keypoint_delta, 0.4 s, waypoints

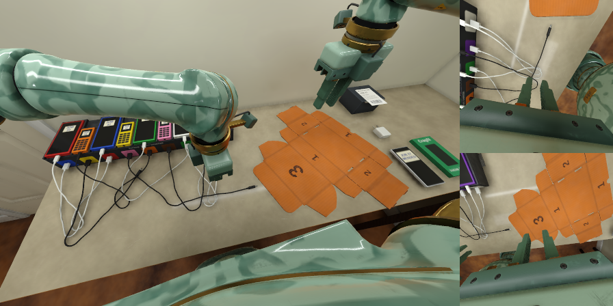R 230 236 309, 0 100 0, 96 0 28, 25. L -34 344 176, 0 100 0, 32 0 -95, 18. Base. Camera 1268, 0 83 56, 100 0 0

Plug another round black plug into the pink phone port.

R499500500 L500500500 B489435465
